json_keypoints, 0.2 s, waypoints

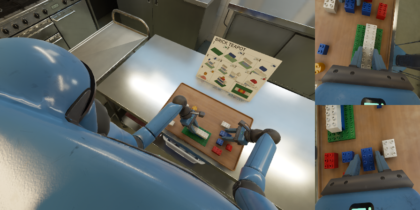R 537 -150 872, -4 59 -81, 100 6 0, 46. L 452 24 897, 1 -59 -81, -100 -1 0, 31. Base. Camera 84 38 1696, 41 28 -87, 57 -82 0
{"right": {"points": [541.4, -220.6, 969.2, 504.1, -152.2, 872.2, 569.5, -148.0, 872.2]}, "left": {"points": [450.7, 94.7, 994.3, 426.3, 23.8, 897.2, 476.9, 24.4, 897.3]}, "base": [0.0, 0.0, 0.000]}

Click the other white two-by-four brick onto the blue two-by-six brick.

{"right": {"points": [541.1, -220.6, 967.9, 524.0, -150.8, 871.0, 549.6, -149.3, 871.0]}, "left": {"points": [451.0, 94.8, 992.9, 419.1, 23.8, 895.9, 484.7, 24.6, 896.0]}, "base": [0.0, 0.1, 0.000]}
